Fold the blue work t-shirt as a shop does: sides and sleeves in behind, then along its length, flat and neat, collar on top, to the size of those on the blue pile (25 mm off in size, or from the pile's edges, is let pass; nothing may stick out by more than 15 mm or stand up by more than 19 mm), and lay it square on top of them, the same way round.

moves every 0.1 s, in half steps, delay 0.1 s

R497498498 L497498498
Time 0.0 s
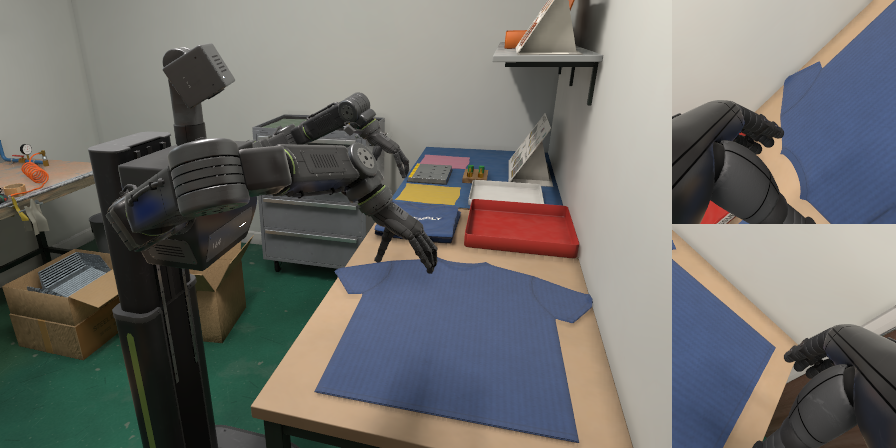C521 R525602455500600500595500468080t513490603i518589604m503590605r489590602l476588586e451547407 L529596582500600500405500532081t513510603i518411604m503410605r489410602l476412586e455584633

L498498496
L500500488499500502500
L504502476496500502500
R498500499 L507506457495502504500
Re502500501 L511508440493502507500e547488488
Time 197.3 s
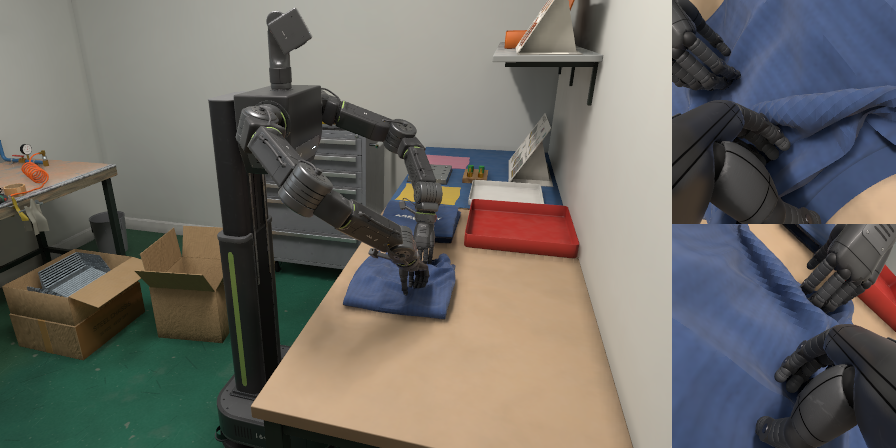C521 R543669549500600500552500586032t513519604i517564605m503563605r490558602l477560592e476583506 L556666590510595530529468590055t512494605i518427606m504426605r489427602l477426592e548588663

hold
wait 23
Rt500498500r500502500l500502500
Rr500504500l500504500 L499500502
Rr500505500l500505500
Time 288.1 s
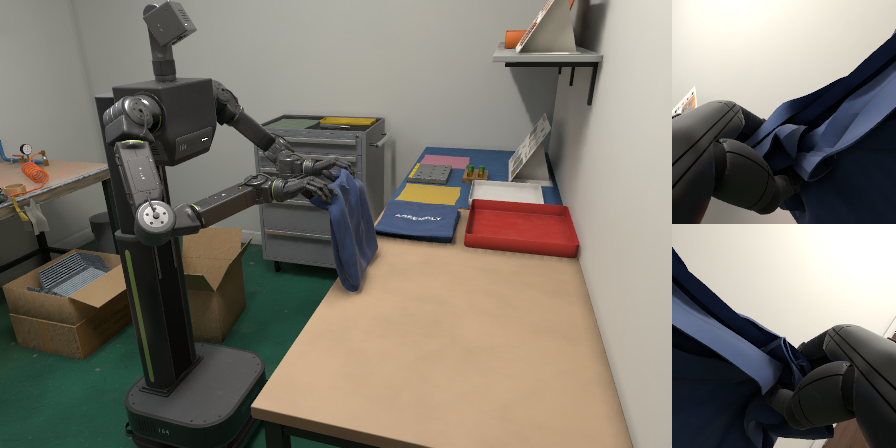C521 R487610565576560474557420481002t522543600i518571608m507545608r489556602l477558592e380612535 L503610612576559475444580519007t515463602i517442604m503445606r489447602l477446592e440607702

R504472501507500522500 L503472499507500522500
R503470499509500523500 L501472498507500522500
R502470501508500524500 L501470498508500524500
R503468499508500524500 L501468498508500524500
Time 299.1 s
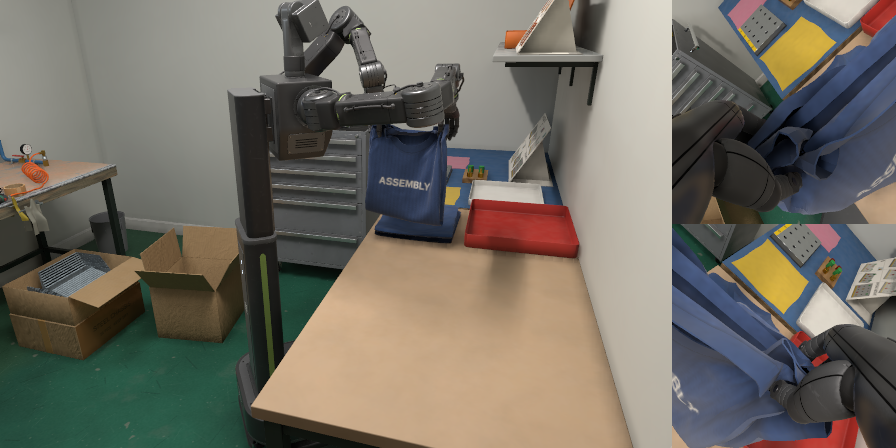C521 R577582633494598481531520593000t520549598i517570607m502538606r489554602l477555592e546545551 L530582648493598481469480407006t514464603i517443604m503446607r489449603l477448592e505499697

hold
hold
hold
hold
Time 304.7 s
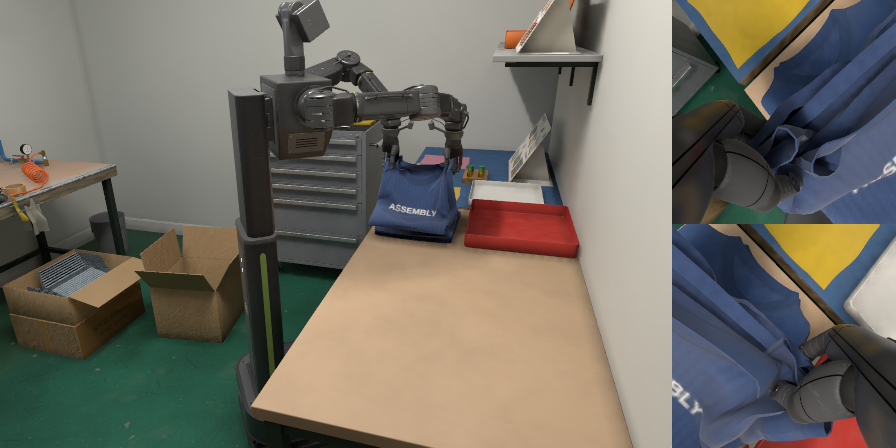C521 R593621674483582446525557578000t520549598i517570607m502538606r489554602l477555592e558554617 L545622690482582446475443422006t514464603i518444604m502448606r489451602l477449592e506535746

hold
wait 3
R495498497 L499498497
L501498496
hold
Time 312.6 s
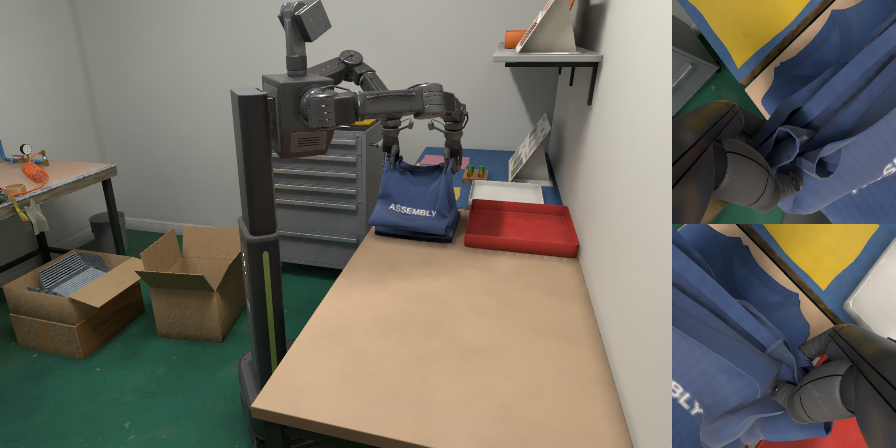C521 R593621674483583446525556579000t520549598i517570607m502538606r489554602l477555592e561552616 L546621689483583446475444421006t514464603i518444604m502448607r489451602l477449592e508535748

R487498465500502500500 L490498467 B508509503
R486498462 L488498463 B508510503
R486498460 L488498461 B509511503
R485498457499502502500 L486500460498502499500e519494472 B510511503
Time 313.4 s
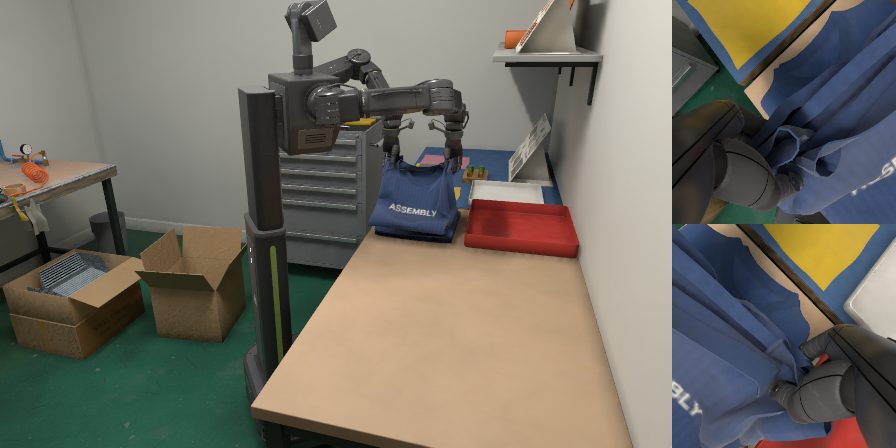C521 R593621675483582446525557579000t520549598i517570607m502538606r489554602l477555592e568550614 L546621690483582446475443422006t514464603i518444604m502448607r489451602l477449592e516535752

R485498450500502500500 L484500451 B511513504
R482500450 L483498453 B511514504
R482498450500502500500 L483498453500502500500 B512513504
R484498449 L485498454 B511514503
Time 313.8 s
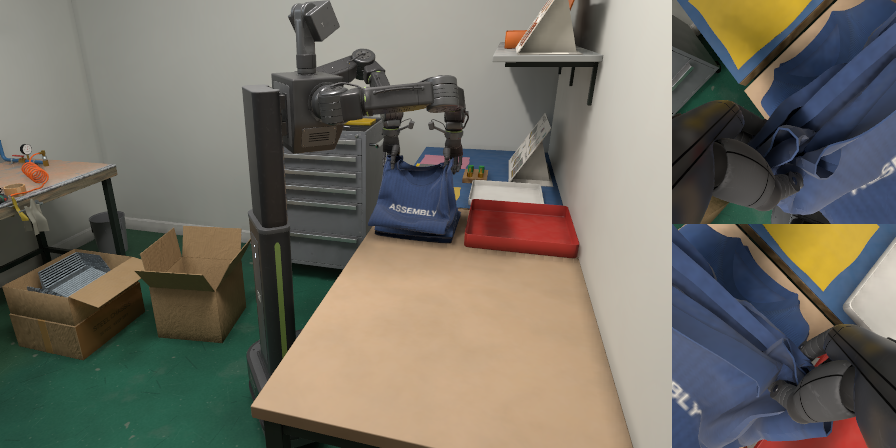C521 R593621675483583446525556579000t520549598i517570607m502538606r489554602l477555592e570547614 L546621690483583446475444421006t514464603i518444604m502448607r489451602l477449592e521535754

R484498449500504500500 L486500452 B511513503
R482498447 L484500451500502500500 B511514504
R481498449 L483498453 B512513504
R484498451499502502500 L485498454497502501500 B511513504
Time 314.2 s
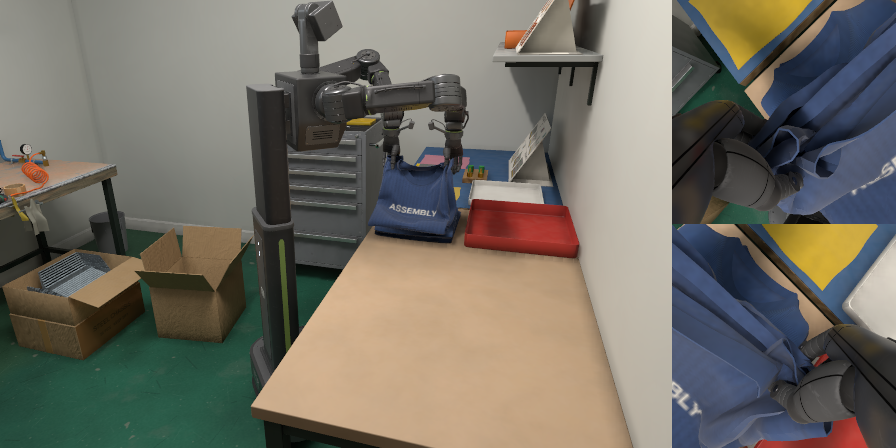C521 R593621674483583447525556579000t520549598i517570607m502538606r489554602l477555592e572546613 L546622690483583447475444421006t514464603i518444604m502448607r489451602l477449592e526535756

R485498454 L485498457497502501500 B511512503
R485498454 L484500456 B510512503
R484498456 L484498458500502500500e514498461 B510512503
R485498457500502500500 L484498458 B509512503
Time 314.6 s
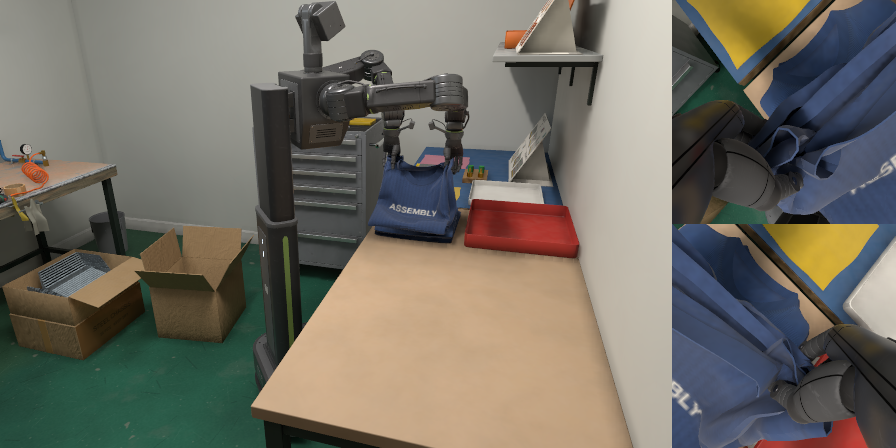C521 R593621674483583446525556579000t520549598i517570607m502538606r489554602l477555592e574546613 L546622689483582446475443422006t514464603i518444604m502448607r489451602l477449592e530536758

R484498458e489494466 L486498462 B509511503
R485498461498502499500 L487498465 B509510503
R487498465 L489500466500502500500 B508509503
R489500466 L489500469 B507509502
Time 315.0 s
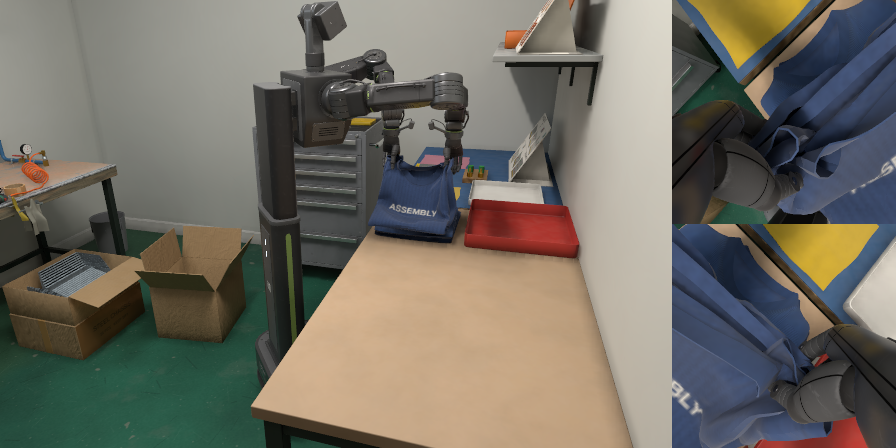C521 R593621674483583446525556579000t520549598i517570607m502538606r489554602l477555592e574545613 L546621689483582446475443421006t514464603i518444604m502448607r489451602l477449592e534536758

R488500471499502502500 L490500472 B507508502
R489498473 L488498475 B506507502
R491498477 L490498479 B505506502
R492498480 L492498480 B504505501
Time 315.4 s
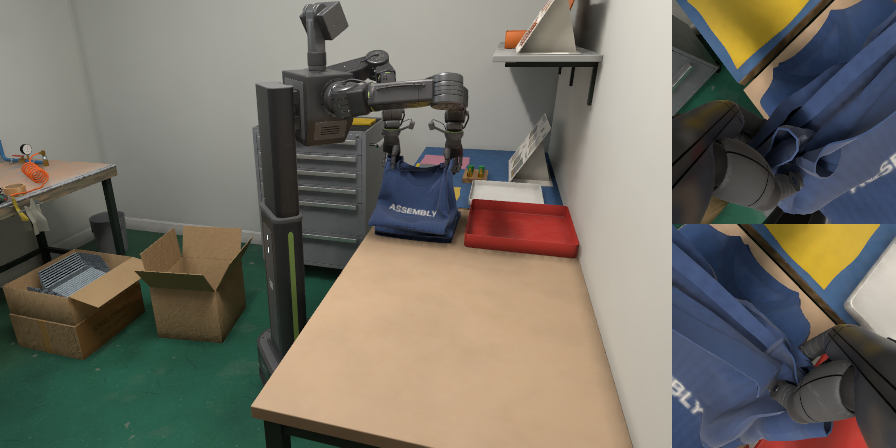C521 R593621674482582446525557578000t520549598i517570607m502538606r489554602l477555592e574545613 L546622689482582446475443421006t514464603i518444604m502448607r489451602l477449592e536536758

R492498483 L492498483 B504504501
R493498486 L494498487 B503503501
R494498491 L496498492 B502503501
R494498494 L495498497
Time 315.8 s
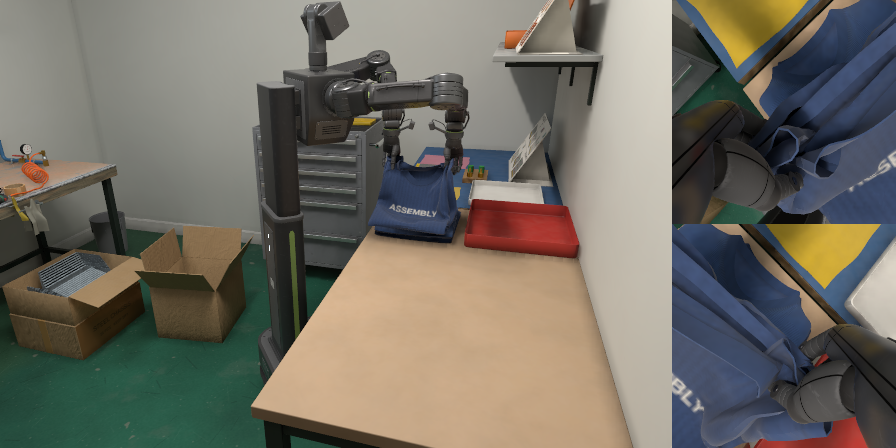C521 R593622673482582446525557578000t520549598i517570607m502538606r489554602l477555592e574546613 L546621688483582446475443421006t514464603i518444604m502448607r489451602l477449592e537537758

hold
hold
hold
hold
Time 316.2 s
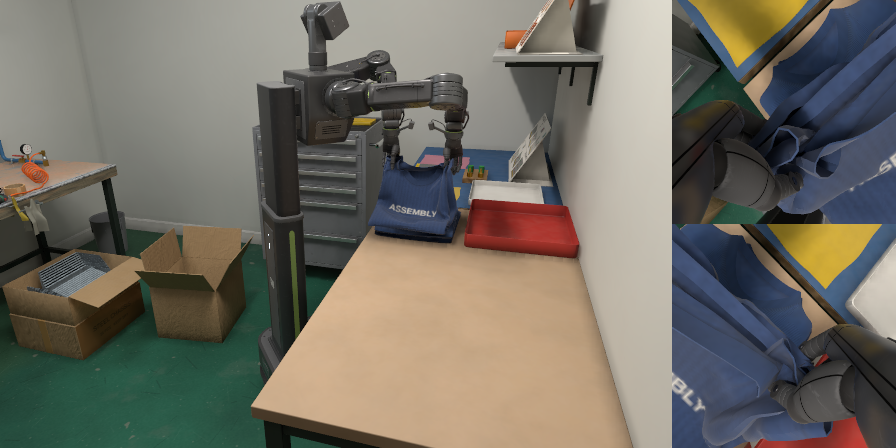C521 R593621673483582446525557578000t520549598i517570607m502538606r489554602l477555592e573546613 L546621688483582446476443421006t514464603i518444604m502448607r489451602l477449592e537537758

hold
hold
hold
hold
hold
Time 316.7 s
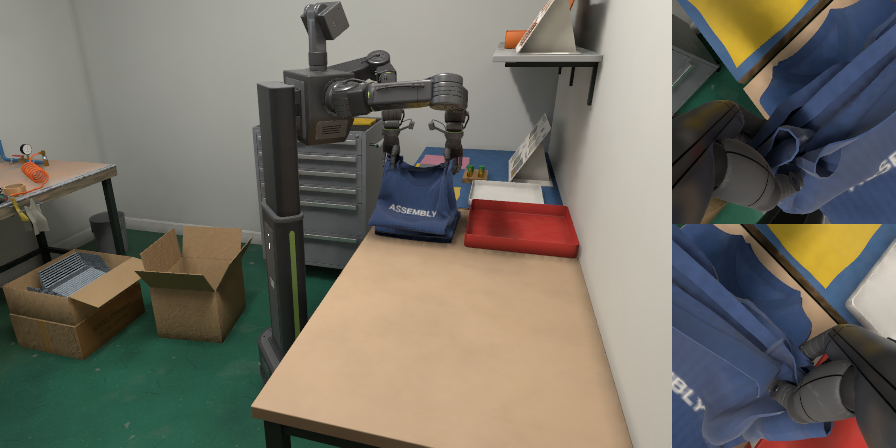C521 R593621673482582446525557578000t520549598i517570607m502538606r489554602l477555592e573546613 L546621689483582446476443421006t514464603i518444604m502448607r489451602l477449592e537537758

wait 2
R500504507 L498504506
R503508514498502499500 L500510512498502499500e500520522
R506514520 L502514518496500499500e499532531
R505516525496500499500 L505518522e499536535
R507520526494498501500 L507520526494498501500e497536534
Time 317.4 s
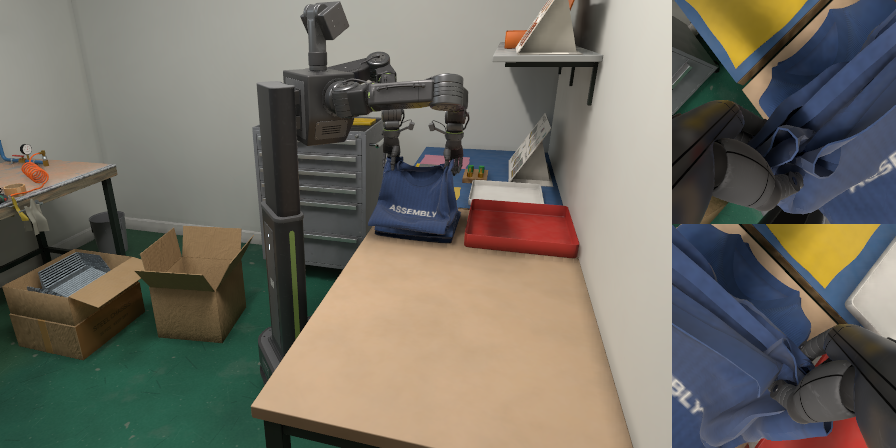C521 R593623675482582446525557578000t520549598i517570607m502538606r489554602l477555592e574546615 L546623690482582445475443422006t514464603i518444604m502448607r489451602l477449592e537539760

R507522529494498501500 L504524527494498501500e495528533
R507524529494498501500 L506524528494498501500
R508526532494498501500 L506526528494498501500
R508526532493498500500 L509526530493498503500
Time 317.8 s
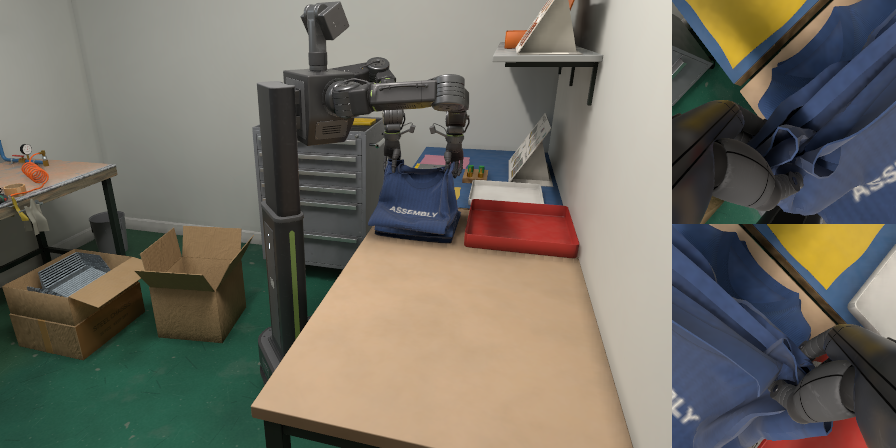C521 R595626679482580443524560576000t520549598i517570607m502538606r489554602l477555592e577548621 L548626694482580443476440423006t514464603i518444604m502448607r489451602l477449592e536544766

R510528533492498502500 L509528530492498502500e489538543
R510530533 L508530532492498502500e485552548
R509530534493500503500 L508532532492500502500e484552547
R507532533492500502500e507520536 L507534533493500503500e481554543
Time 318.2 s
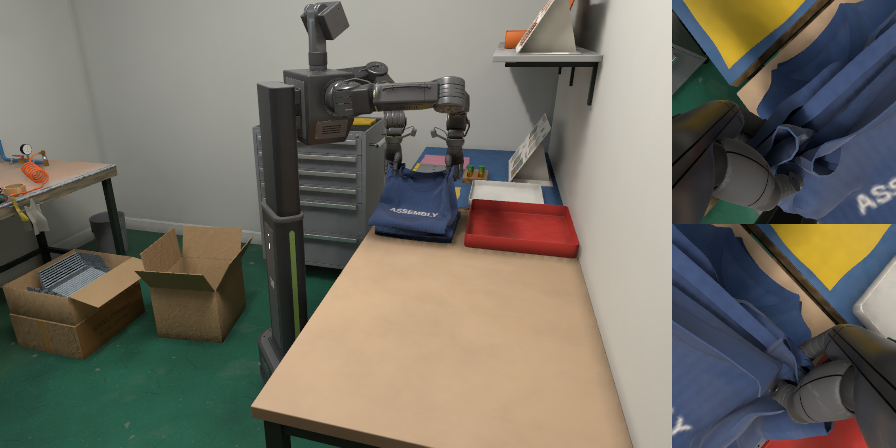C521 R597631684482577439522563574000t520549598i517570607m502538605r489554602l477555592e580550629 L549631698482577439478437426006t514464603i518444604m502448607r489451602l477449592e535549772

R506532530492500502500e509522556 L508532532493500503500e479554543
R506534530492500502500 L506534530492500502500
R506536530492500502500 L506536530492500502500
R508534532492500502500 L506536530492500502500
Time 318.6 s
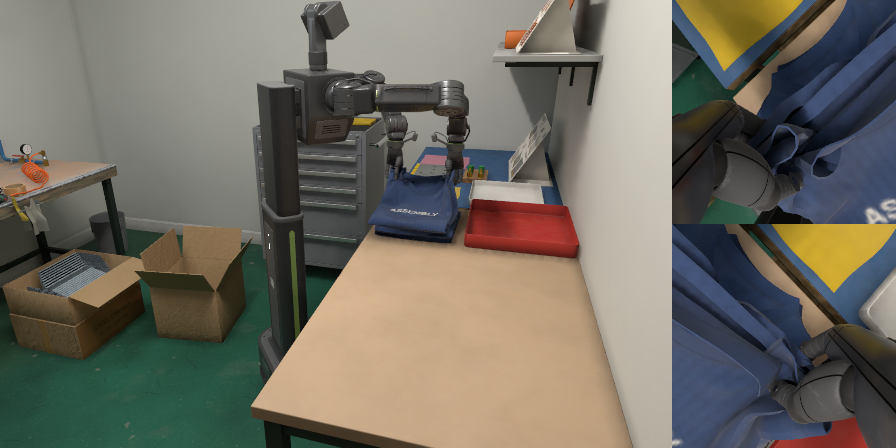C521 R599637689480574436521567571000t520549598i517570607m502538605r489554602l477555592e581554638 L551637703480575436479433429006t514464603i518444604m502448606r489451602l477449592e532558779

R507534529492500502500 L506536530492498502500
R506534528492500502500 L507534529492498502500
R507532526493500500500 L506534528492500502500
R505530525493498500500 L505532525492500502500
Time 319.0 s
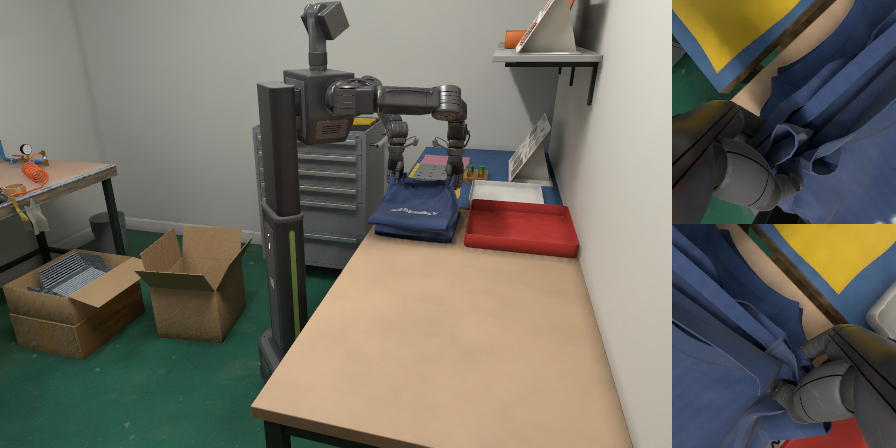C521 R600643694479571432520571568000t520549598i517570607m502538605r489554602l477555592e581559647 L552643708480571433480430432006t514464603i518444604m502448606r489451602l477449592e529563783

R506530523493500500500 L503530524492500502500
R506528520492500502500 L505528522492500502500
R504526519 L504526519
R501524517494500501500 L502524518494500501500
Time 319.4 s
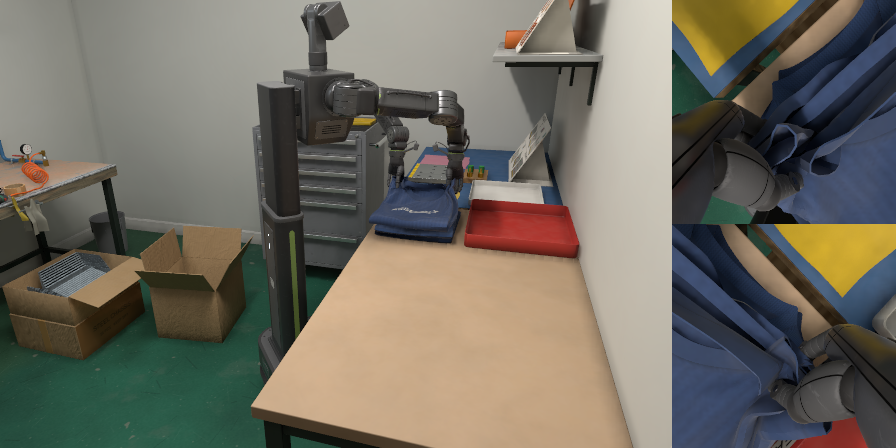C521 R602648697479567429520574564000t520549599i517570607m502538605r489554602l477555592e580564655 L554648712479567429481426435006t514464603i518444604m502448606r489451602l477449592e526567787

R499522516494500501500 L502522516494500501500
R498518513494500501500 L500520514493500503500
R500516512494500501500 L501518513493500503500
R501514510494500501500 L501516513494500501500
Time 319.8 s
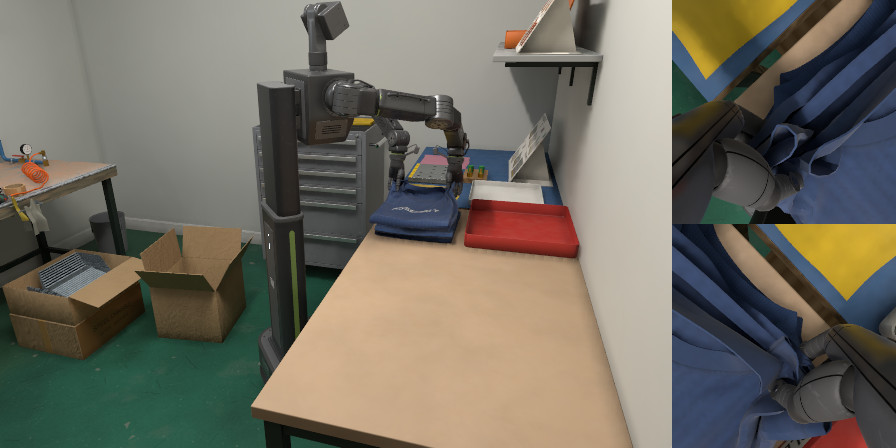C521 R602652700478565427519576562000t520548599i517570607m502538605r489554602l477555592e579568661 L554652714478565427481424438006t514464603i518444604m502448606r489451602l477449592e524570788

R500514507 L499514509496500499500
R498508506 L498508506
R499502502498500499500t495507496
R497500501
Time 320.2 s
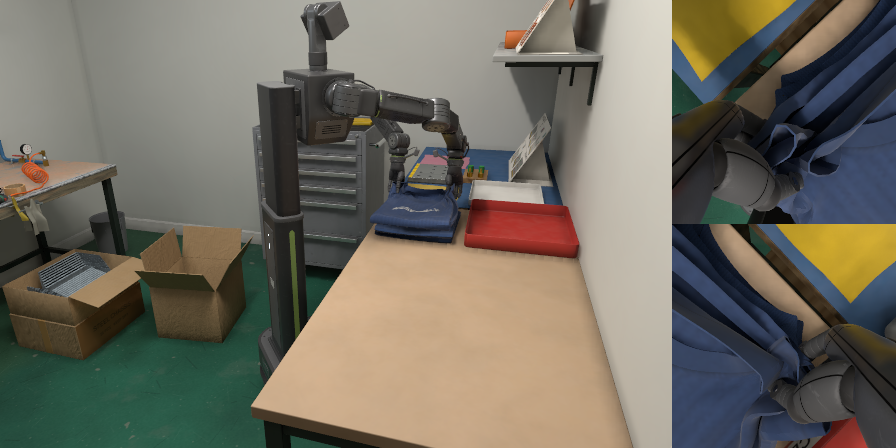C521 R602654702477562425518578560000t520548599i517570607m502538605r489554602l477555592e577571664 L555654716477563425482422440006t514464603i518444604m502448606r489451602l477449592e522572789

hold
hold
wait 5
L498500499499500502500
hold
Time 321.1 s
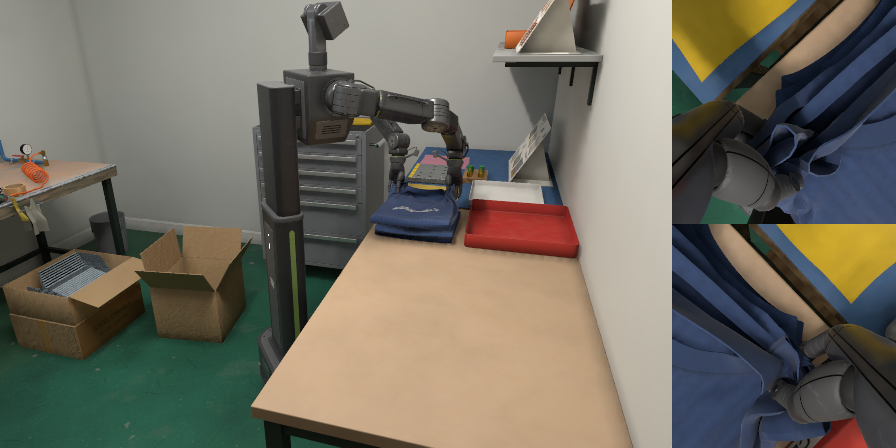C521 R602654702477562425518578559000t520548599i517570607m502538605r489554602l477555592e577571665 L555654716478563425481422440006t514464603i518444604m502448606r489451602l477449592e522572789

hold
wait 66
R499502502 L498502503
R499506504499500502500 L498508506
R500512507 L499512509498500499500
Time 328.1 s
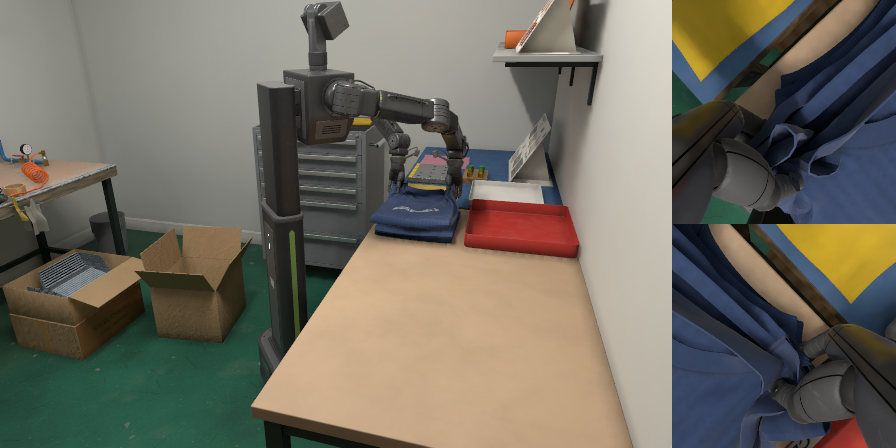C521 R602654702477562425518578559000t520548599i517570607m502538605r489554602l477555592e577571665 L555654716477562425482422441006t514464603i518444604m502448606r489451602l477449592e522572789

R499514509497502501500 L499516509497500501500
R500514507 L501516510497500501500
R498512506t495506496 L500514507i499508498
R498510503498500499500t494497501m501501499r500503500l500503500 L501508506t500491495i500504499m501505497r500496501l500496501
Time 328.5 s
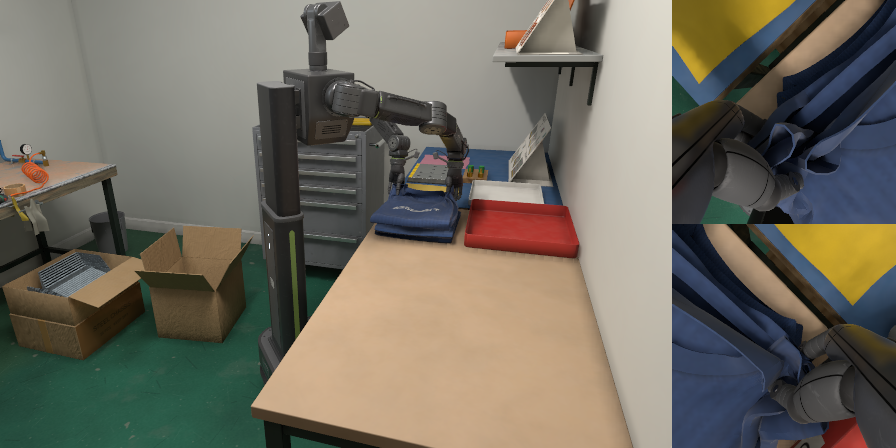C521 R603657703476561424518579558000t520548599i517568607m502538605r489554602l477555592e575574668 L555657718477561424482421442006t514464603i518444604m502448606r489451602l477449592e521574790

Rt493479505i501499499m500516501r500509500l500509500 L499504502t499509501i500496501m501494499r500488501l499489501
Rt492466506m500523501r500509500l500511500 Lt498522501i500491501m501487499r500484500l500486500
Rt492465504m500523500r500510500l500510500 Lt498523501i500490500m501487499r500488499l501489500
Rt495474500i500502499m502515498 Lt499521500i500493500m501490499r500493499l501492499
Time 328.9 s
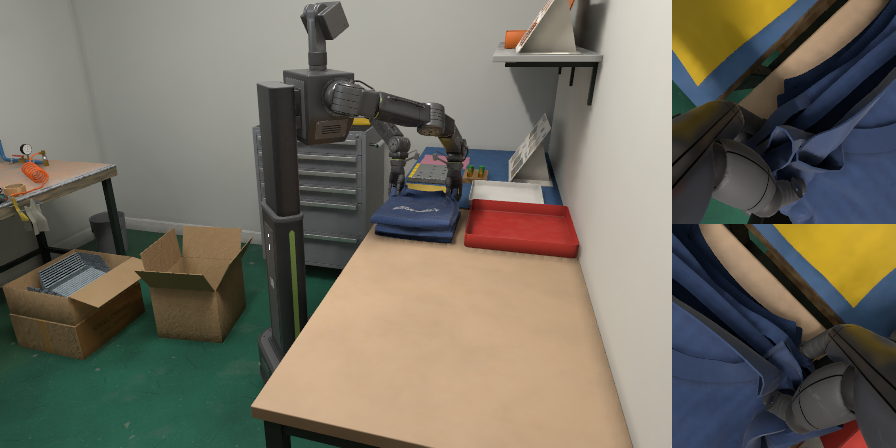C521 R603658704476561424518580558013t516532603i517565606m502551606r489561602l477563592e574575670 L555658718477561424482421442019t514473604i518440605m503442606r489440603l476439593e521575790

Rt499491500m501510499 Lt500508500i500497500m500490500
Rt500499500m501509500 Lt500501500m500490500r500498500
Rm501509501 Lm500491501
Rm501509501 L499502502m500491501
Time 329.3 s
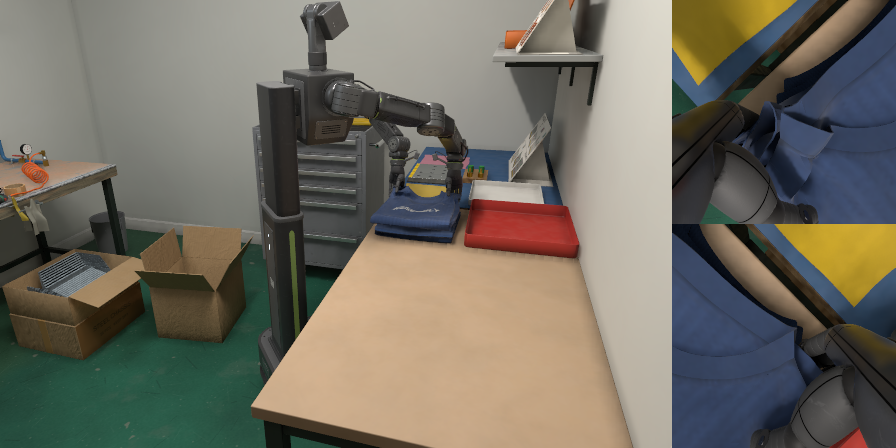C521 R603658704477561424519580558041t512511604i518567605m503563604r489567602l477568592e575575670 L555658718477561424482421442042t513489604i518433605m504436604r489433602l477432592e521575790

Rm500509501
Rm500510501 Lm500491501
Lm500490501
Rm500510501 Lm500490502
Rm500511501
Rm500511501 Lm500490501
Rm500511502
Rm500511502
hold
Rm500511501
Lm499490501
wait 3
R498500499m499511500 L499500502
R499496502 L499498502
R499494502 L499494502
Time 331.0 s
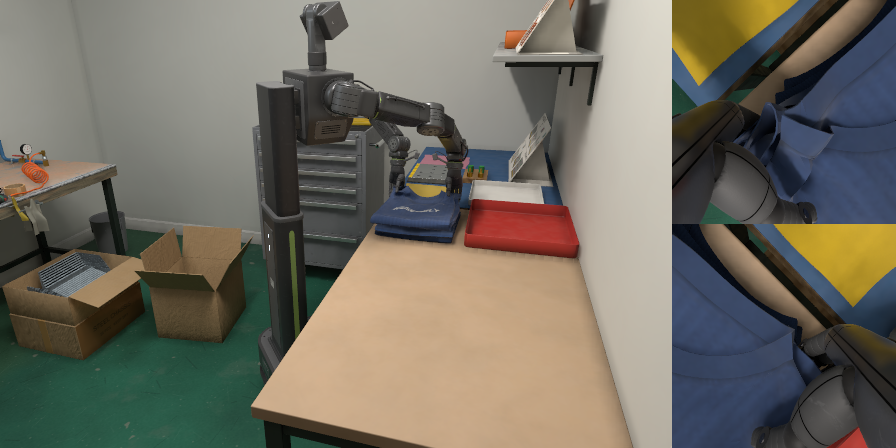C521 R603657704477561424519579558042t512511604i518567605m504566606r489567602l477568592e575575670 L555657718477561424482421442043t513488604i518433605m503433606r489433602l477431592e521574790

R501492503 L499494504m500491500
R499494504 L499494504e501492503
R499494504 L500494507m500495500e501492503
R499496509m500505500 L501496510
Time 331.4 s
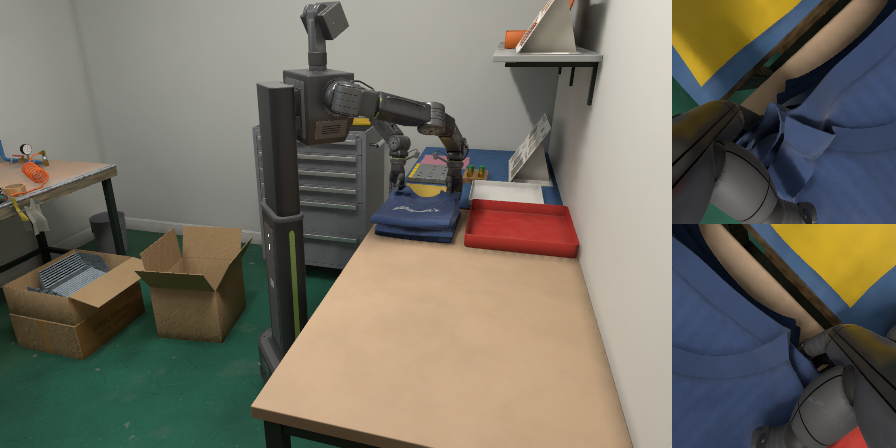C521 R603656704477561424519579558045t512511604i518567605m503571606r489567602l477568592e575574670 L555657719477561424482421442045t513488604i518433605m503429606r489433602l477431592e521574790

R501496513502500501500m500503500 L503498514m500499500
R502498518m500501500 L502498518m500502499
R503498521m500497500 L505498522501500498500m500506499
R503496524503500499500m501496500 L503498524503500499500m500506499
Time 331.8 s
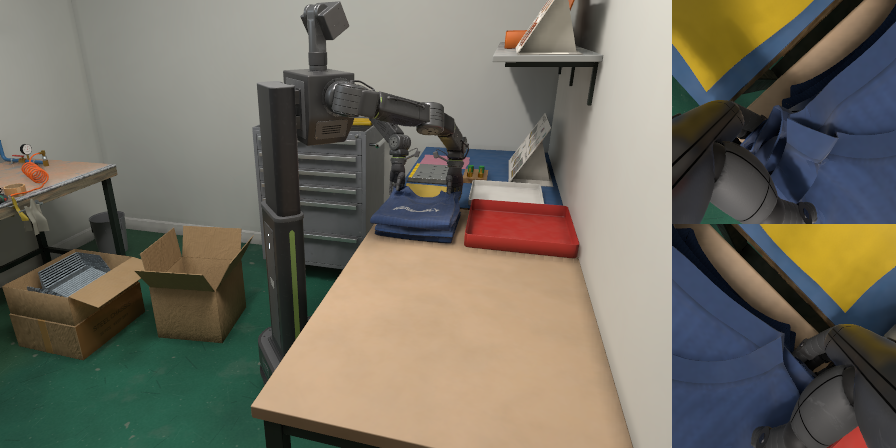C521 R604656706476561424518579558046t512511604i518567605m503574606r489567602l477568592e574575672 L556656721477561424482421442046t513488604i518433605m503427606r489433602l477431592e521573791

R503496524m501495500 L505498525
R503496524504500498500 L505496525503500499500m500502500
R503496524504500498500m500497499 L506496523504500498500
R503494524504500498500 L506494523504500498500
